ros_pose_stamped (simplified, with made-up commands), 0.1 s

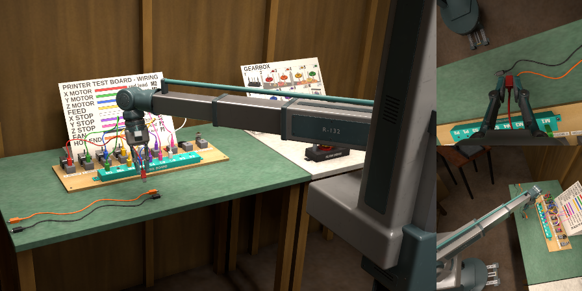R 690 442 910, -29 -4 -96, 24 96 -11, 15. Base. Camera -798 1046 1691, 79 -47 -40, -49 -87 4
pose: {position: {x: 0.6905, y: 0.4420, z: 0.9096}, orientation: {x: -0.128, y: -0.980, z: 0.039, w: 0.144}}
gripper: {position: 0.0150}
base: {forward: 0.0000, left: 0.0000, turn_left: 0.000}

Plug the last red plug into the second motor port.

pose: {position: {x: 0.7021, y: 0.4545, z: 0.9140}, orientation: {x: -0.281, y: -0.956, z: 0.026, w: 0.083}}
gripper: {position: 0.0074}
base: {forward: -0.0001, left: 0.0000, turn_left: 0.000}
